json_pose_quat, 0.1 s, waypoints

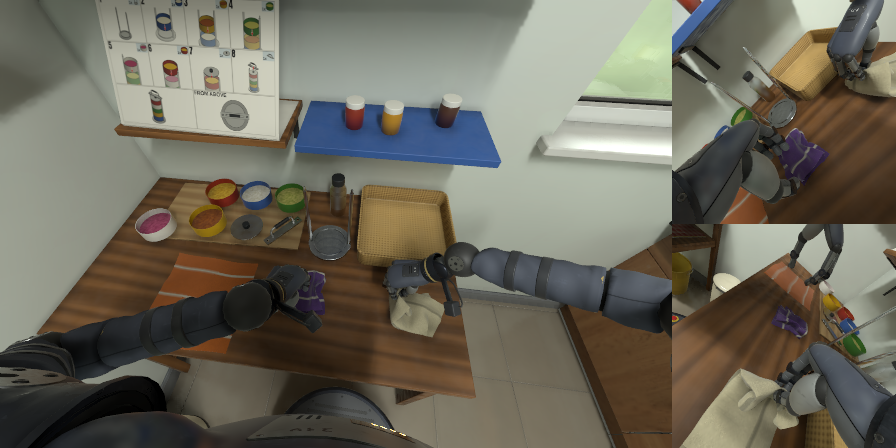R 431 -109 75, 0 -1 -100, 5 100 -1, 0, tips 14 35 125, 21 49 125, 4 50 125, -13 47 122, -28 49 109. L 356 134 152, 0 0 -100, -98 20 0, 42, tips 15 -18 125, 21 -75 126, 4 -76 126, -13 -76 122, -27 -78 110. Base. Head 8 52. Camera 125 11 751, 61 9 -79, 14 -99 0
{"right": {"position": [0.431, -0.109, 0.075], "rotation": [0.002, 0.027, 1.000, -0.005], "gripper": 0.000, "thumb": [0.014, 0.035, 0.125], "index": [0.021, 0.049, 0.125], "middle": [0.004, 0.050, 0.125], "ring": [-0.013, 0.047, 0.122], "little": [-0.028, 0.049, 0.109]}, "left": {"position": [0.356, 0.134, 0.152], "rotation": [0.001, -0.633, 0.774, -0.001], "gripper": 0.042, "thumb": [0.015, -0.018, 0.125], "index": [0.021, -0.075, 0.126], "middle": [0.004, -0.076, 0.126], "ring": [-0.013, -0.076, 0.122], "little": [-0.027, -0.078, 0.110]}, "base": [0.000, 0.000, 0.000], "head": [0.140, 0.908]}

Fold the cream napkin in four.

{"right": {"position": [0.428, -0.146, 0.067], "rotation": [0.001, 0.026, 1.000, -0.004], "thumb": [0.016, 0.051, 0.120], "index": [0.020, 0.040, 0.122], "middle": [0.004, 0.045, 0.123], "ring": [-0.013, 0.048, 0.122]}, "left": {"position": [0.355, 0.133, 0.152], "rotation": [0.002, -0.632, 0.775, -0.001], "index": [0.021, -0.076, 0.126]}, "base": [0.000, 0.000, -0.001], "head": [0.142, 0.908]}
